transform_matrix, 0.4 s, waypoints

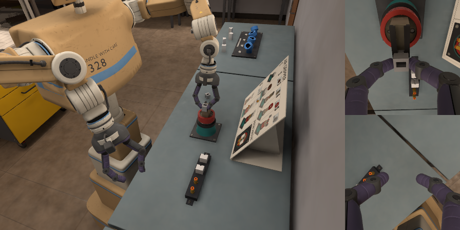R 453 -331 254, 41 -4 -91, -59 -77 -23, 39, tips 0 -28 146, 0 28 147. L 455 118 165, 3 -18 -98, 99 17 0, 15, tips 0 14 146, 0 -17 146. Base. Camera 788 -593 780, -44 63 -64, 85 52 -7
right matrix: 0.693 -0.592 0.411 0.453 -0.633 -0.773 -0.045 -0.331 0.344 -0.229 -0.911 0.254; gripper: 0.039; thumb: 0.000 -0.028 0.146; index: 0.000 0.028 0.147
left matrix: -0.170 0.985 0.026 0.455 0.969 0.172 -0.175 0.118 -0.177 -0.005 -0.984 0.165; gripper: 0.015; thumb: 0.000 0.014 0.146; index: 0.000 -0.017 0.146
base: 0.000 0.000 0.000

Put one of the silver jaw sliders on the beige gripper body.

right matrix: 0.691 -0.591 0.417 0.453 -0.633 -0.773 -0.045 -0.330 0.349 -0.233 -0.908 0.254
left matrix: -0.173 0.984 0.028 0.453 0.967 0.176 -0.184 0.129 -0.186 -0.004 -0.982 0.166; gripper: 0.000; thumb: 0.000 -0.003 0.138; index: 0.000 0.008 0.135
base: 0.000 0.000 0.001
